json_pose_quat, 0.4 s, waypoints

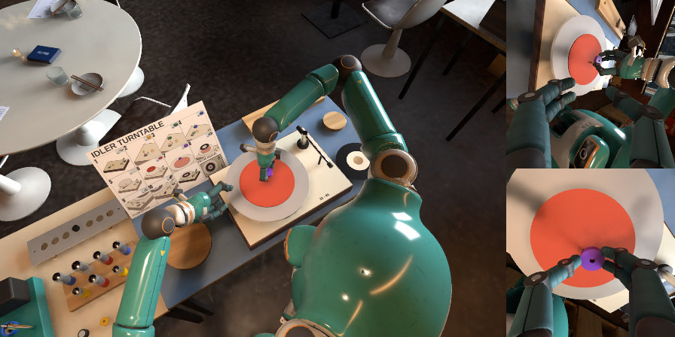R 380 -172 166, -1 -1 -100, 33 -94 1, 28, tips 0 -22 145, 12 22 146, -12 24 146. L 403 18 282, -13 -75 -64, -11 -63 77, 44, tips 0 31 145, 12 -30 147, -12 -30 146. Base. Camera 115 251 1063, 30 -40 -87, -84 -54 -4
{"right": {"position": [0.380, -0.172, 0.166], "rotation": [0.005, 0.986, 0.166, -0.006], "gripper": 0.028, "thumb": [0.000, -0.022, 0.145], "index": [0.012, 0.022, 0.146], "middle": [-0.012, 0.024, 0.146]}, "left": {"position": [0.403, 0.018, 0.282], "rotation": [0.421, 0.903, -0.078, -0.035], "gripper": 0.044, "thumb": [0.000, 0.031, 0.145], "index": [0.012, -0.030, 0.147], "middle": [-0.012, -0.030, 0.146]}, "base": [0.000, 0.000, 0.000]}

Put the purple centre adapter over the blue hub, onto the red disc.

{"right": {"position": [0.374, -0.159, 0.165], "rotation": [-0.001, 0.987, 0.159, -0.008], "gripper": 0.013, "thumb": [0.000, 0.002, 0.135], "index": [0.012, 0.003, 0.139], "middle": [-0.012, 0.003, 0.139]}, "left": {"position": [0.403, 0.017, 0.281], "rotation": [0.421, 0.903, -0.078, -0.036], "thumb": [0.000, 0.031, 0.146], "index": [0.012, -0.030, 0.146]}}
